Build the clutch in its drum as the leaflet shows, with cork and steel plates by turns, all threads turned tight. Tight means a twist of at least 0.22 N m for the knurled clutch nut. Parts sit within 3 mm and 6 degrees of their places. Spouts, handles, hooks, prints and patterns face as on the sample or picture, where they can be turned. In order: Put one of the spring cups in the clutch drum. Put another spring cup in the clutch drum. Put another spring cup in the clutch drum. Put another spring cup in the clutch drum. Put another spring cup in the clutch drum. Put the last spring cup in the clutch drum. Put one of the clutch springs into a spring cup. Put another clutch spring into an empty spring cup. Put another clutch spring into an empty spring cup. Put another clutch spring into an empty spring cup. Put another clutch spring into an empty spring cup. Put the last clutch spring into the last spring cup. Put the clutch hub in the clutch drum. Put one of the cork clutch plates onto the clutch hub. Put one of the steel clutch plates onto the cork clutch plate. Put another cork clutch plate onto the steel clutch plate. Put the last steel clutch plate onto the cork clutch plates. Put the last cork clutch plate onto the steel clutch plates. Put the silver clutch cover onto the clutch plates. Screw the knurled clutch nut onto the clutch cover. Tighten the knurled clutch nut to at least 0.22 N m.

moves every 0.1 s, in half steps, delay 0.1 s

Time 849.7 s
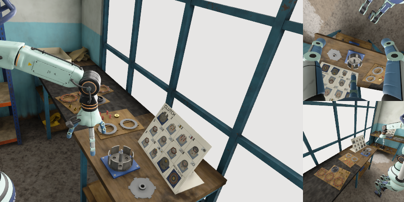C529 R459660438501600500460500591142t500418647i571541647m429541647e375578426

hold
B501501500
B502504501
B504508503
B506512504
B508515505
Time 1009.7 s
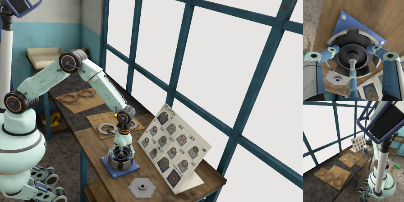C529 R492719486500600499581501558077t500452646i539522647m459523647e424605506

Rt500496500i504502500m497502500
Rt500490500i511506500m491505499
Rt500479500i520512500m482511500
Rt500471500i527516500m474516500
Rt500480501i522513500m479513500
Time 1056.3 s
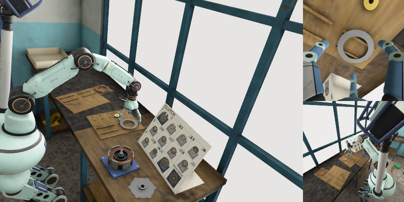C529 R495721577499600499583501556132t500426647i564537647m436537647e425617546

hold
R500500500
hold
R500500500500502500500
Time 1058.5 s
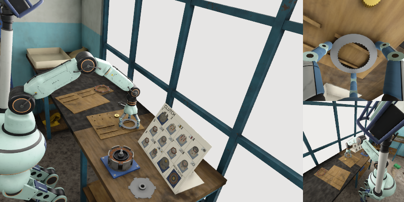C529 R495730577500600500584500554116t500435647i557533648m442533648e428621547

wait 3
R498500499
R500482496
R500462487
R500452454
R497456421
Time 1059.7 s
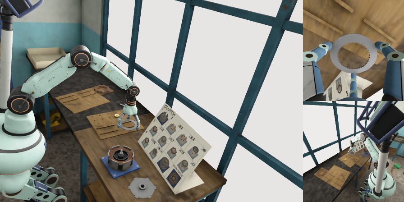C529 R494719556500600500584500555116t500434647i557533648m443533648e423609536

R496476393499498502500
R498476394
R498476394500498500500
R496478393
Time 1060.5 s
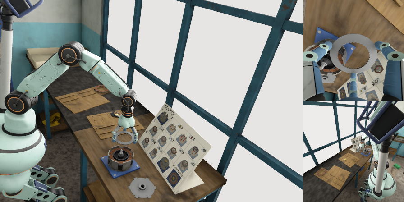C529 R492708506500600501582499557116t500434647i557532648m443533648e418600514

R498492403
R498504415
R498520449
R498532483
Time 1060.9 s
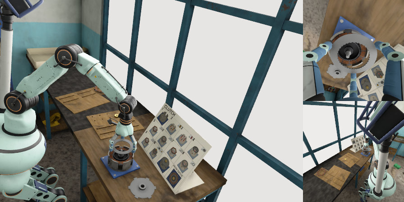C529 R492707486500600501582500558116t500434647i557532648m443533648e420601506

R500522500
hold
hold
Rm507495501
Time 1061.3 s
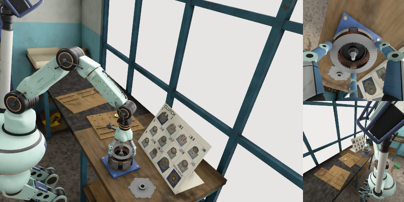C529 R492711485500600500582500558116t500434647i557532648m443533648e421602506

hold
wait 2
R497510501
R497520501497500501500
R499522502
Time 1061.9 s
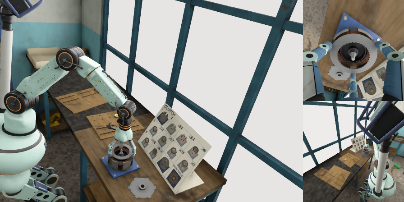C529 R491712486500600500582500558116t500434647i557532648m442533648e421602506

R500516500
R498510499
R498508499
R500506500
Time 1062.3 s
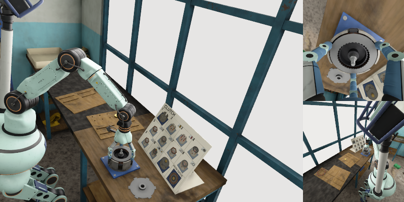C529 R491716486499600499582501558116t500434647i557532648m442533648e423604506

hold
hold
Rt500503501i496498501m504497501
Rt500499500i500500501m500500501
Rt500498500i502501500m498501500
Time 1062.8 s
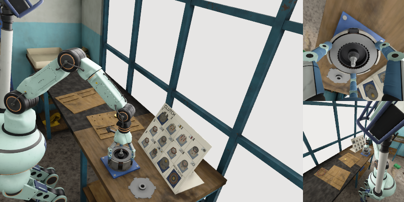C529 R491716486500600499582501558116t500434648i557532648m442533648e423604506

Rt500496500i504502500m497502500
Rt500496500m497502500
Rm497502500
Ri503501500m498501500
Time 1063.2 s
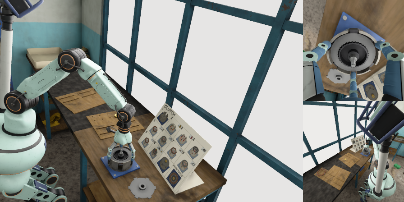C529 R491716486499600499582501558124t500429647i560534648m439535648e423604506

Ri502501500m498501500
Ri502501500
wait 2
Ri499500500
R500494500
R500482500
R500466500503500499500t500499500i499499500m500500499
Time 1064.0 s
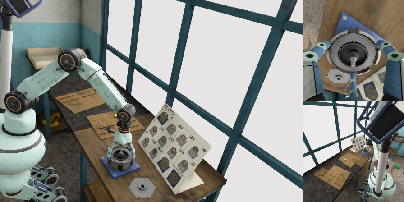C529 R491716486499600499582501558127t500429647i562535648m437536648e423604506

R500454500i500500499m501500499
R500448500i501501499m500500499
R500448500
R501460498t500499499
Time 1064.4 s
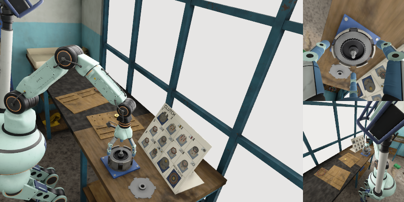C529 R491705486500600500582500558128t500428647i562535647m438536647e418599507

hold
R500498500m500501500
hold
hold
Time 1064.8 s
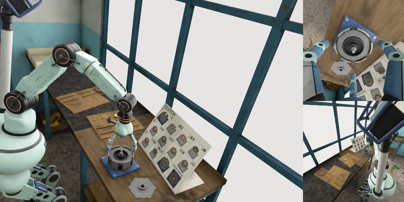C529 R491702486500600500582500558129t500427646i562536647m437536647e417599507

B500502500
B500506500
B499512500
B499519500
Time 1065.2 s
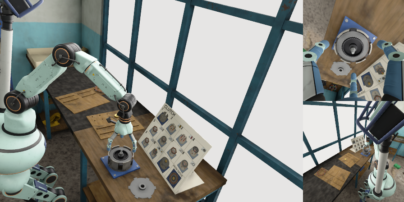C529 R490702487500600500582500558129t500427646i562536647m437537647e417599508

B499525500
B499530501
B499532501
B498533500
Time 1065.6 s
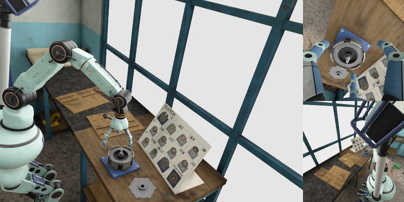C529 R482702498500600500581500558129t500427646i562536647m437537647e408599519

B498534500
B499533501
B499530501
B499526500
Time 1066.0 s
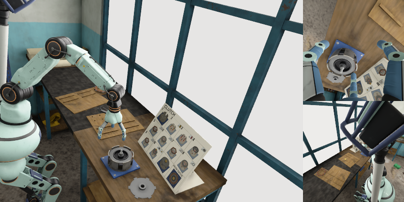C529 R474702508500600500581500558129t500427646i562536647m437537647e401599528

B499521500
B499514500
B500507500
B503503500
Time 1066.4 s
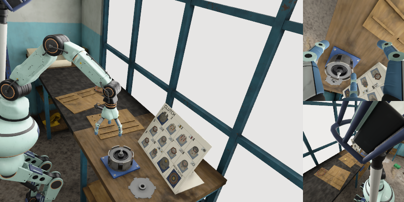C529 R469702515500600500581500558129t500427646i562536647m437537647e395599536

B511504500
B519507500
B520508500
B511505500
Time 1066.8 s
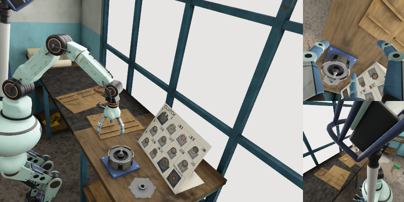C529 R472702519500600500581500558129t500427646i562536647m437537647e398599539

hold
hold
hold
hold
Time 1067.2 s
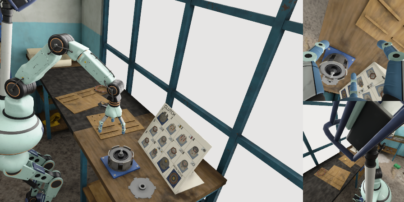C529 R473702520500600500581500558129t500427646i562536647m437537647e399599542

hold
hold
hold
hold
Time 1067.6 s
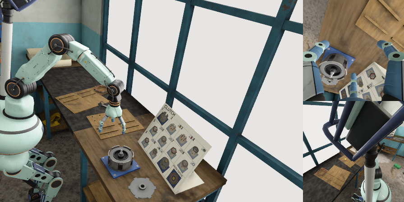C529 R473702521500600500581500558129t500427646i562536647m437537647e399599542

hold
R498480504t500491500i509505499m492504499
R496462516
R487468550m494503500
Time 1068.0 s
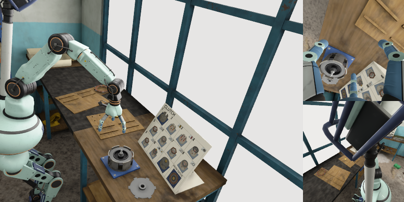C529 R473698522500600500581500558142t500420646i570540646m431540646e397597543

R479486582500498500500
R473504597500496500500
R472512603
R470514606500496500500
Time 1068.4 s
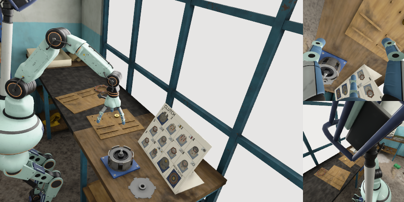C529 R468697539500600500580500559142t500418646i572541646m429541647e393594549

R471512605
R471514605502496501500
R471514605502496501500
R473514604502496501500
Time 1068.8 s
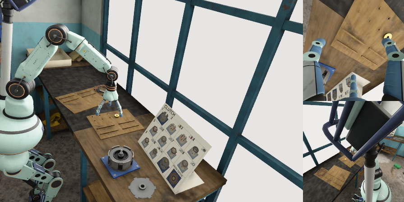C529 R462700563500600499579500562142t500418646i572541646m429541647e388592557

R472514603502496501500
R471514605500496500500
R472514603500496500500
R473514606503496499500
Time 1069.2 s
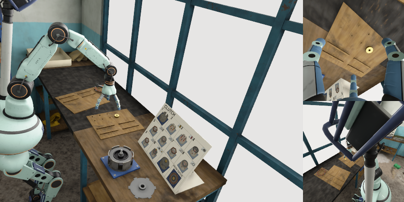C529 R455703589500600499577501564142t500418646i572541646m429541647e386592567

R473514606503494499500
R472514603
R472514603502496501500
R473514604502494501500
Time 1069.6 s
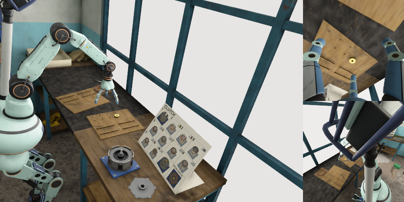C529 R449707612500600500575500567142t500418646i572541646m429541647e386595576

R471514605
R472514603500496500500
R473514604
R473514606503496499500
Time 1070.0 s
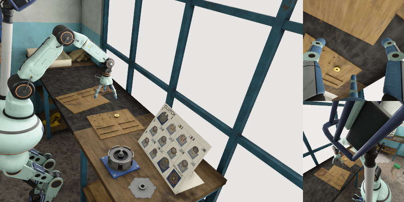C529 R444709632500600499572501569142t500418646i572541646m429541647e387599584

R471514605503494499500
R472514603
R473514606502496501500
R473514604502496501500
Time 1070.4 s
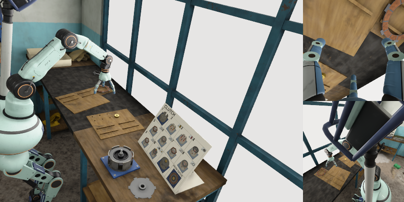C529 R437712655500600499570500571142t500418646i572541646m429541647e387607596

R473516606500496500500
R472516603
R472516603503498499500
R476516596503496499500
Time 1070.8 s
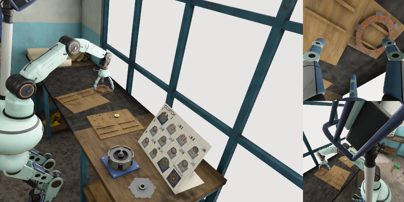C529 R430716681500600499568501573142t500418646i572541646m429541647e386624613

R479518586
R484524559
R493526530
R499516511
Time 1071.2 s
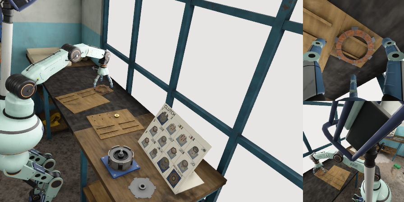C529 R427720694500600499567500574142t500418646i572541646m429541647e384637620

hold
hold
hold
hold
hold
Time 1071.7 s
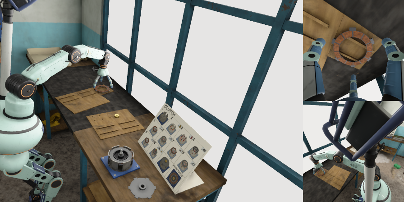C529 R427722695500600500567500574142t500418646i572541646m429541647e384639621

hold
R500520500
R498540499
R499544497
R501534498
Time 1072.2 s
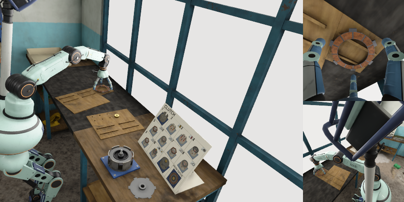C529 R427728694500600500567500574142t500418646i572541646m429541647e385641622

R500518500
hold
hold
R500500500
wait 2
Rt500512500i490494500m510495500
Rt500505502i494497503m504498502
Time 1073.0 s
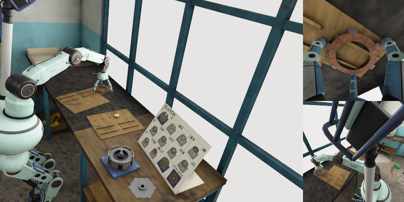C529 R427730694500600500567500574142t500418646i571541646m430541647e385642622

Rt500503500i497499500m502499499
Rt500501501i497499501m502498501
Rt500506501i490494502m509494502
Rt500511502i484491503m515491503
Rt500512502i484491503m516491503
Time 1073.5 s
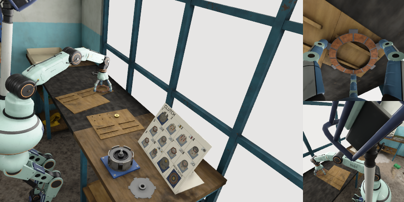C529 R427730694500600500567500574133t500425647i564537648m435537647e385642622

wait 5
R501490498
R503470495
R509458475
R518462441
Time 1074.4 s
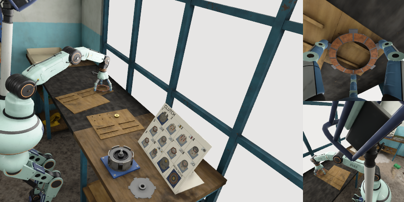C529 R427726693500600500567500574133t500425647i564537647m436537647e385637620

R526472414500502500500
R530480402
R531488401499502502500
R532490399
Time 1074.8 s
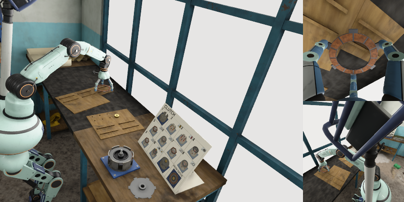C529 R432721677500600501568499573133t500425647i564537647m436537647e387624611

R532490399498504499500
R532488399498504499500
R532490399
R532490399499502502500
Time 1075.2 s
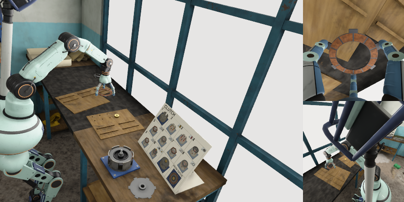C529 R440719652500600500570499572133t500425647i564537647m436537647e389610596

R532490399499504502500
R532490399
R531490401498504499500
R531490401i485490503
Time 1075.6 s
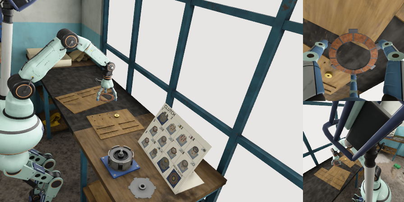C529 R447717630500600501571500570133t500425647i564537647m436537647e391603585

R532490399500504500500
R532490399500504500500
R531490401497504501500
R532490399497504501500
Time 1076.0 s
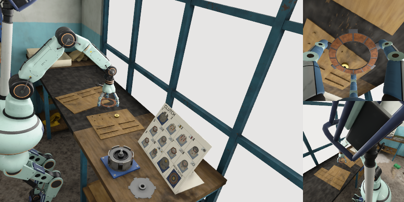C529 R454715608500600501573499568133t500425647i564536648m436537648e392599575

R531490401
R531490401500504500500
R532490399
R532490399498504499500
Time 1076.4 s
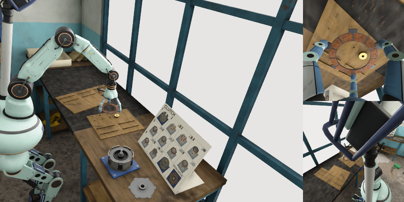C529 R460713585500600501575500566133t500425647i564536647m436537648e394597566

R533490402498504499500
R533490402498504499500
R532490399498504499500
R531490401
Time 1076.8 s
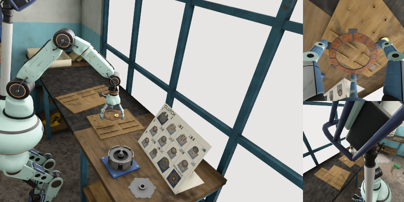C529 R467711566500600501577500564133t500425647i564536647m436537648e396597560

R532490399500504500500
R534492400i485492503m513491503
R533492402497504501500
R532492399497504501500
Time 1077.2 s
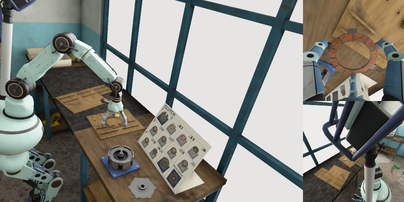C529 R474708541500600501578500562133t500425647i564536648m436537647e402601548

R532490399
R531490401498502499500
R531490401498504499500
R533490402
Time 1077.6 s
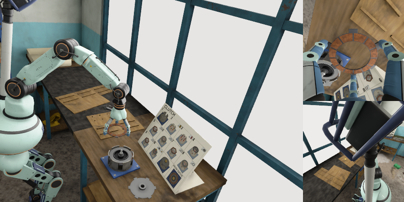C529 R480707521500600500580500561133t500425647i564537648m435537647e405605541

R535492398500502500500
R533494397500502500500
R529500404
R528510415498502499500
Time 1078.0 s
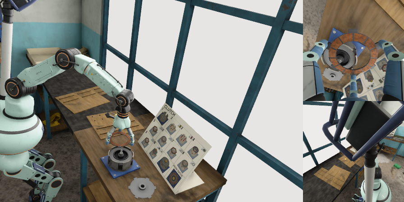C529 R488705496499600500581500559133t500425647i564537648m435537647e413617526

R521522441
R509532471
R501528494
hold
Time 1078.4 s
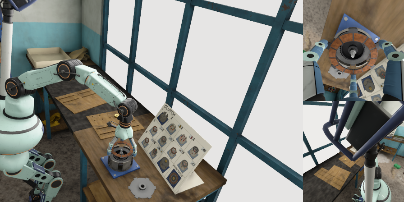C529 R491710485499600500581500558133t500425647i564537648m435537647e416624521

hold
hold
hold
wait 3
R500514500501502498500
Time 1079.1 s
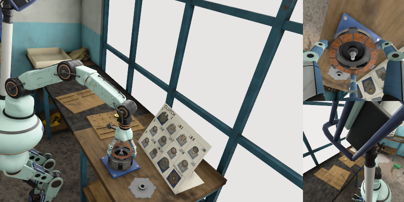C529 R491711486500600500581500558133t500425647i564537648m435537647e416624521

R500526500499502497500
R498524499
R499518502
R500514500
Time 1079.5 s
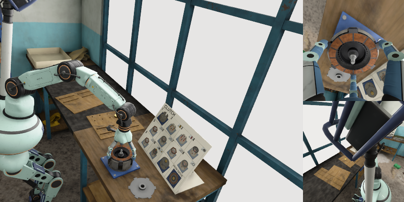C529 R491715485501600499582500558133t500425647i564537648m435537647e416624521

R500512500
R500508500i486490503m514493503
hold
hold
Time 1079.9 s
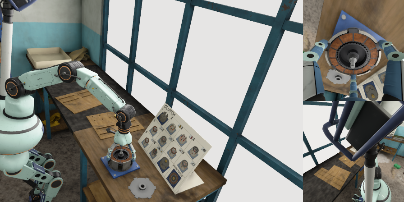C529 R491718486501600499582500558133t500425647i564536648m436537647e417625521

Rt500510503
Rt500508502i488493503m511494503
Rt500503501i495498502m504498502
Rt500498500i503502500m497501500
Rt500497500i506504499m494503499
hold
Rt500496499
hold
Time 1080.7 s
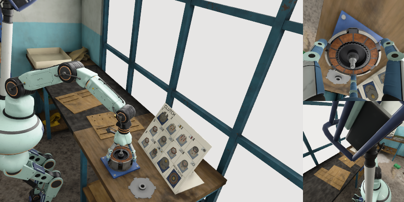C529 R491718486501600499582500558142t500421647i570540647m430541647e417625521

Ri501501500
R500498500
R500486500
R500470500
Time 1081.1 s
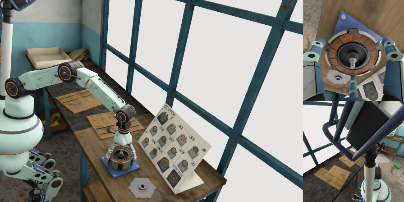C529 R491717486501600499582500558142t500418646i571541647m429541647e417625521

R501456498502500501500
R500446500
R500446500
R502450501
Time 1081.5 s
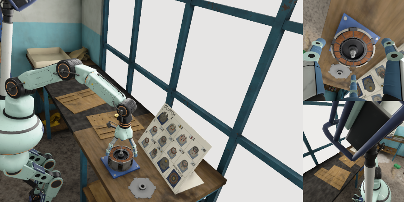C529 R491707486501600500582499558142t500418646i571541647m429541647e415622521

R500470500
R501490498
hold
hold
